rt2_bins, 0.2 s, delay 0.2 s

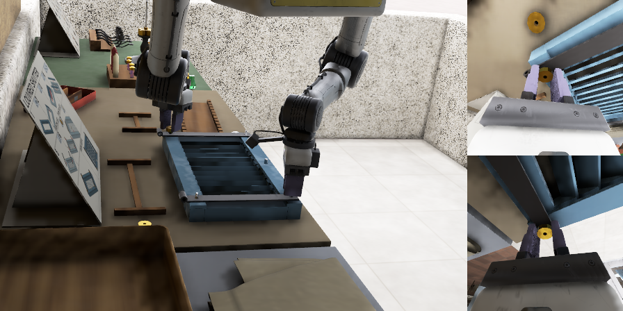R 18 -66 866, 0 0 -100, 82 -57 0, 24. L 476 -1 869, 0 0 -100, -87 -50 0, 24. Base. Camera -943 767 1412, 77 -53 -36, -54 -84 9

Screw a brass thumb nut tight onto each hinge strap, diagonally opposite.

0 127 128 128 128 128 44 254 128 128 128 128 128 42 254 128 128 128
